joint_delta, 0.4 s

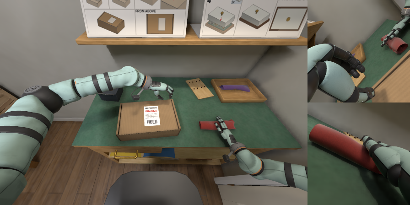R joints 12 86 -64 121 -48 -55 171, 381 -342 -24, 51 32 -80, 86 -18 48, 25, tips 46 87 63, 22 120 81, 4 128 86. L joints 79 42 -69 91 126 -40 -33, 495 -61 144, 2 -39 -92, -3 92 -39, 29, tips 12 -19 104, 18 -60 105, 3 -60 105. Torso joints 221. Base. Head 0 43. Camera 152 0 537, 62 0 -79, 0 -100 0

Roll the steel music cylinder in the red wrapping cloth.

R516491503484511526491497t500500500i500500500m496495506 L501499500499500499500501t500499500i500501500m500500500 B500500500 E499500
